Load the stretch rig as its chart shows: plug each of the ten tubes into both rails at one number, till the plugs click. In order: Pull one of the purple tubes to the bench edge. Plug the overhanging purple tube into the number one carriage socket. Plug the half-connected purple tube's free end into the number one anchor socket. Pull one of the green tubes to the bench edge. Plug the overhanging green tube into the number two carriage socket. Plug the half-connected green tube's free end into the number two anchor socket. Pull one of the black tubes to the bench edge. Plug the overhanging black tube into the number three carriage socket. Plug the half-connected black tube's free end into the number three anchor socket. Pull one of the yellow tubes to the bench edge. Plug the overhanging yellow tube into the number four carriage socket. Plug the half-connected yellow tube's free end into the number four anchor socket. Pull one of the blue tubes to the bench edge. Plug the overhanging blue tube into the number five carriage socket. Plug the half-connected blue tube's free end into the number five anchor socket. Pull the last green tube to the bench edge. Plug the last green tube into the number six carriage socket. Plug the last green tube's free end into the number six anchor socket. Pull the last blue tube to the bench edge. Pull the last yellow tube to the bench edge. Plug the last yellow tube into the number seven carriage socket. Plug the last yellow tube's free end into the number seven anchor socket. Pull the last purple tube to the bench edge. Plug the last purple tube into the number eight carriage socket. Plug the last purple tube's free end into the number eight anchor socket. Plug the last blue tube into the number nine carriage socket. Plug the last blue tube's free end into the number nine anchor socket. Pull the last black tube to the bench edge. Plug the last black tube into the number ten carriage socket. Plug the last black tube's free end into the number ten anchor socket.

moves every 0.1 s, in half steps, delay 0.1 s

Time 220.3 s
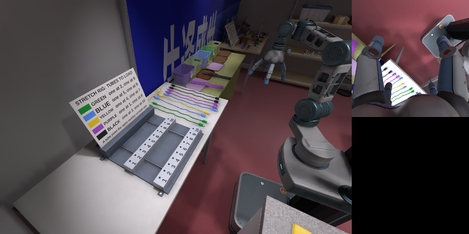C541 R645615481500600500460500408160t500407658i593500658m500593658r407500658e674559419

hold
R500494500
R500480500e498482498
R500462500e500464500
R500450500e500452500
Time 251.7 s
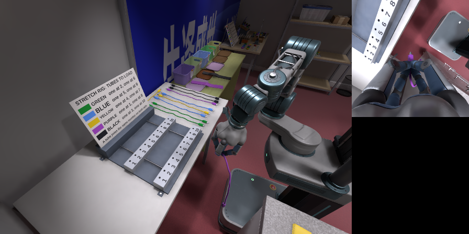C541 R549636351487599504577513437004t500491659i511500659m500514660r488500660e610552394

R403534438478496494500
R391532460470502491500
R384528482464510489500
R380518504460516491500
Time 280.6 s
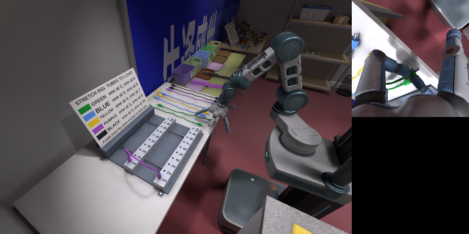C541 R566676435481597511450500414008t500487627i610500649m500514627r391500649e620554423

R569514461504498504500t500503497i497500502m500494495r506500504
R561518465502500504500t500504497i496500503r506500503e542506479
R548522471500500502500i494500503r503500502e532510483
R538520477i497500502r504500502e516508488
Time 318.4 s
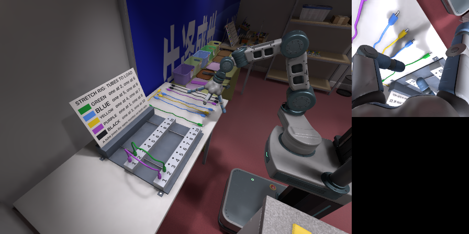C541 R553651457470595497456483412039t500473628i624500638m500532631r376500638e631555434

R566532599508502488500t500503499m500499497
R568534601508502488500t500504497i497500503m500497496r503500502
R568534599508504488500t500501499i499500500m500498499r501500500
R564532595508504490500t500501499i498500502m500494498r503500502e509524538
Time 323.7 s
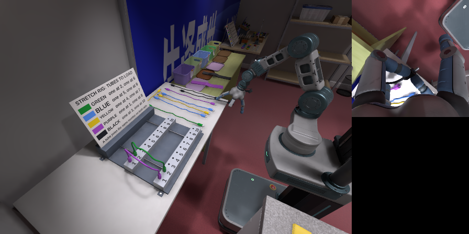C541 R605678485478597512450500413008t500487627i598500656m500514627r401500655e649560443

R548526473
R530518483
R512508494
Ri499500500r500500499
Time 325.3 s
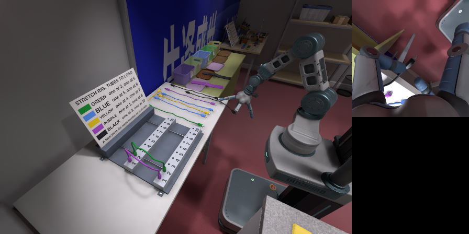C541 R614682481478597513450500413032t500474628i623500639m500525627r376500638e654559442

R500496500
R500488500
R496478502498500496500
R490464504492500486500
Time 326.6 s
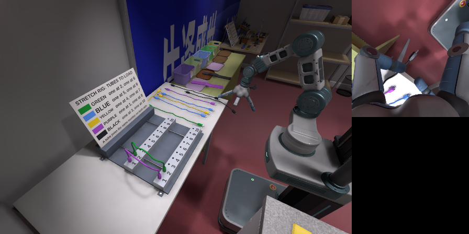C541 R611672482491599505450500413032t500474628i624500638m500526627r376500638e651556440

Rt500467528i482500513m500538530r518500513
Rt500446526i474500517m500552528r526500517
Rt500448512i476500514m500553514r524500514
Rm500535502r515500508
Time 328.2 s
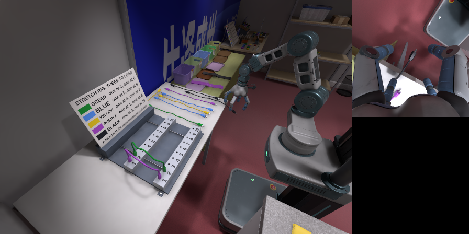C541 R610672483498600501436499423112t500435658i567500657m500565657r432500658e647557442

R496500502498516494500t500512500i488500500m500488500r511500500
R496500502498514494500t500512500i488500500m500488500r511500500
R496500502498514494500t500512500i488500500m500488500r512500500
R496500502498516494500t500512500i488500500m500488500r512500500
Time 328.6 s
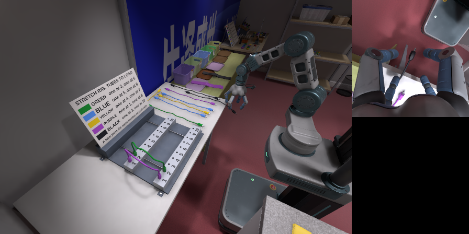C541 R609672483502600499428501431083t500449658i553500658m500551657r445500658e644558444

R496500502498516494500t500512500i488500500m500488500r512500500
R496500502496514494500t500513500i488500500m500488500r513500500
R496500502496514494500t500513500i488500500m500488500r513500500
R496500502498516492500t500508500i488500500m500488500r513500500
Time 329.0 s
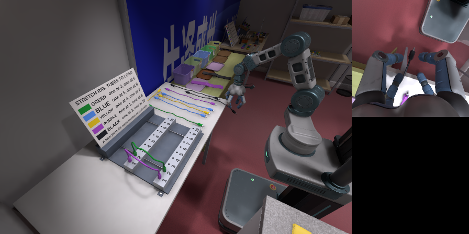C541 R609672483506600496420502439053t500465658i539500658m500537658r459500658e641559445

R496500502498516492500t500506500i489500500m500495500r512500500
R494500502498514494500i494500500m500495500r506500500
R494500502498514494500t500502499i498500499m500498499r503500499
R496500502500514492500t500506498i492500497m500490497r508500497
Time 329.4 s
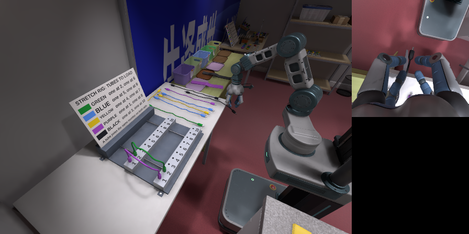C541 R608672484511599493414506450036t500473658i528500658m500528657r471500658e637561447

R494500502500516492500t500501500i498500500m500498500r502500500
R496500504500516492500t500499501
R496500502498516494500
R496500502498514494500
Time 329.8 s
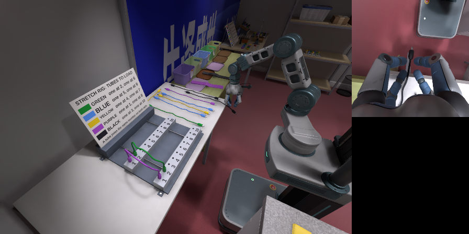C541 R607672484515598491410510459032t500474658i525500657m500525657r474500657e635561448

R496500502500514492500
R496500502500514492500
R494500502500516492500
R498500502500512494500
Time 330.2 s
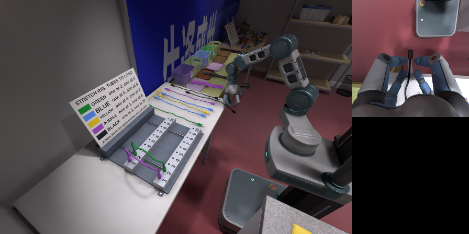C541 R606672485520597489406515470033t500474658i526500657m500526657r474500658e631563450

hold
R500500500
hold
hold
R504514498500500502500e508508502
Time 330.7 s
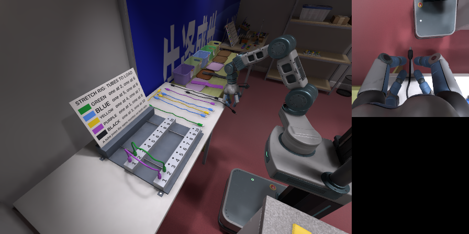C541 R606672485521597488405517472033t500474658i526500657m500526657r474500658e630564451

R508528496502500504500
R510538496502500504500
R508540494502500504500
R508542494
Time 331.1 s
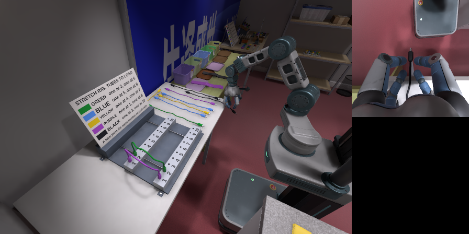C541 R607678484519598489405515472033t500474658i526500657m500526657r473500658e631566452

R508538496
R504524498
hold
hold
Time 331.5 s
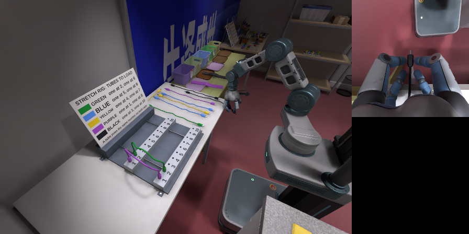C541 R609684483518598489405514472033t500474658i526500657m500526657r473500658e630568453

hold
hold
Rt500506500i495500500m500496500r506500500
hold
Rt500506500i495500500m500495500r506500500
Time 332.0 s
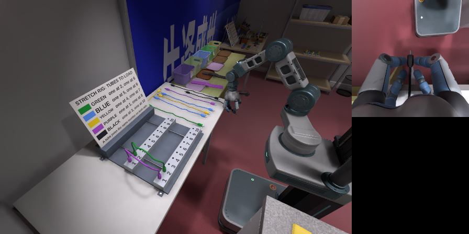C541 R609684483518598490405514472029t500477658i524500658m500524657r476500658e630568453

Rt500506500i495500500m500495500r506500500
Rt500506500i495500500m500495500r506500500
Rt500506500i495500500m500495500r506500500
Rt500506500i495500500m500495500r506500500
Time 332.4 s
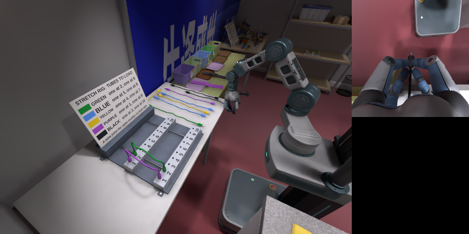C541 R609684483518598490405514472016t500484658i518500658m500519657r483500658e630568453

Rt500506500i495500500m500495500r506500500
Rt500506499i494500500m500495500r506500499
Rt500501499i494500499m500494499r508500498
Ri496500499m500492499r504500498
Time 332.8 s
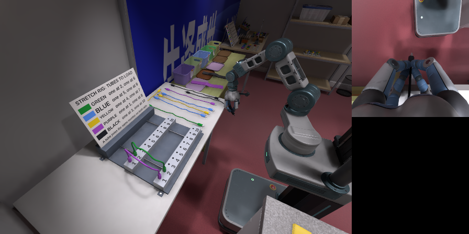C541 R609684483518598490405514472007t500490658i513500658m500516659r486500659e630568453

Ri499500499
Rt500507497i491500495m500489494r512500494
Ri490500495r513500494
Ri491500496
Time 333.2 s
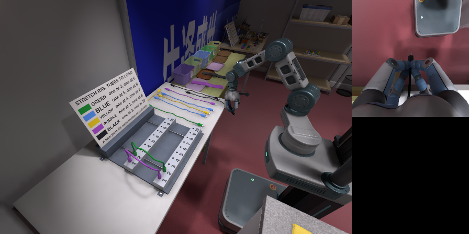C541 R609684483518598490405514472004t500491657i511500657m500514659r487500659e630568453

Rr512500494
hold
hold
R502490498
R504476498
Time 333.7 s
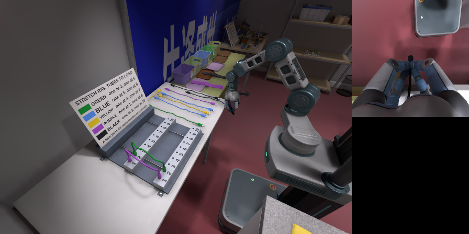C541 R609684483518598490405514472004t500491657i511500657m500514659r487500659e630568453

R508456496
R512436494500498502500
R516410492502492508500
R518388490504486514500
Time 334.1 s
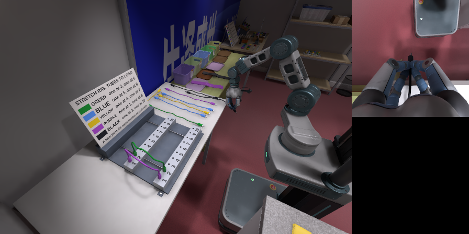C541 R610673482516598490405513471004t500491657i511500657m500514659r487500659e637560447

R522366488508478520500
R524354486510472522500
R526346486510470524500
R524348486512470524500
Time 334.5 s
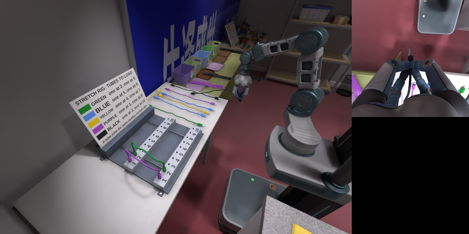C541 R615645480503600499410502457004t500491657i511500657m500514659r487500659e658549429

R522356486512466522500e587486426
R518370482514460520500
R514394478514452514500
R506420472514444508500
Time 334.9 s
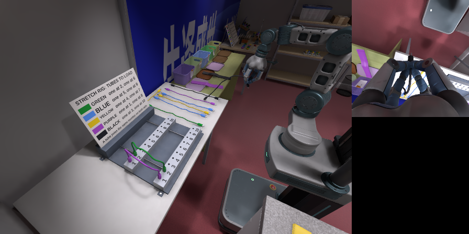C541 R618619477488599508422495438004t500491657i511500657m500514659r487500659e671547417

R497450466512434502500
R493474462512426496500
R489488458514422494500
R487494454514422492500
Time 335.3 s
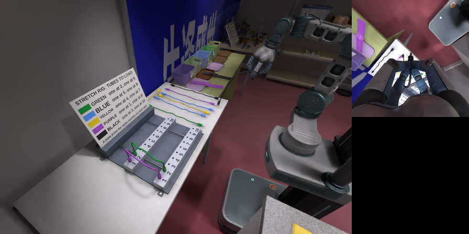C541 R618607471482598511458502410004t500491657i511500657m500514659r487500659e677547410

R483496448512426492500
R475502440510432494500
R465512429508444494500
R455520415506454494500
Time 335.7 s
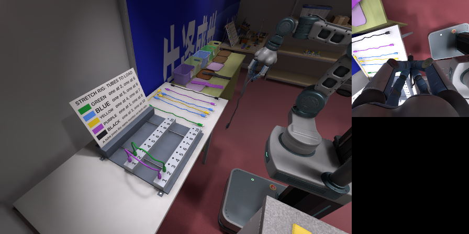C541 R615607460482598510510512401004t500491657i511500657m500514659r487500659e680548406

R442528401504464496500e517506536
R434532391502472496500
R432536385500476496500
R426538385500478498500
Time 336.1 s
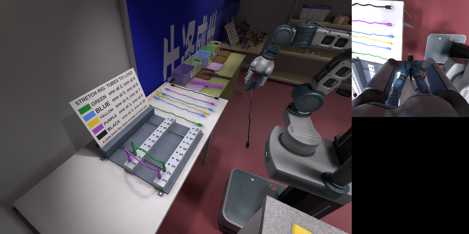C541 R604612440483598509537515408005t500491657i511500657m500514659r487500659e683550413

R426538383500480498500
R428536383500478498500
R428538383500478498500
R428538383498478498500
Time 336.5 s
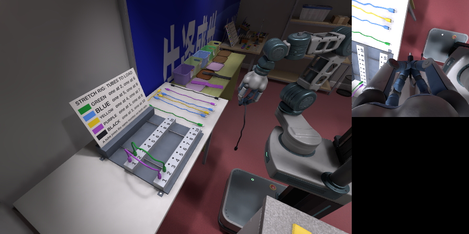C541 R588620416484598507552515416005t500491657i511500657m500514659r487500659e669549423

R428536383498478498500
R426536383498478498500
R426538383500478498500
R426538383500478500500
